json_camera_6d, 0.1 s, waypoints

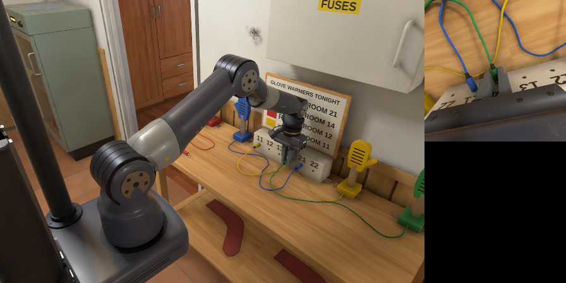R 283 72 1128, 0 86 52, -68 -38 63, 13. Base. Camera 699, -1 -85 -52
{"arm": {"position": [0.283, 0.072, 1.128], "rotation": [-0.735, 0.348, -0.581, -0.678, -0.381, 0.629], "gripper": 0.013}, "base": [0.000, 0.000, 0.000]}

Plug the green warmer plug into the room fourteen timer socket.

{"arm": {"position": [0.289, 0.069, 1.133], "rotation": [-0.736, 0.355, -0.577, -0.677, -0.382, 0.629], "gripper": 0.000}, "base": [0.000, 0.000, 0.000]}
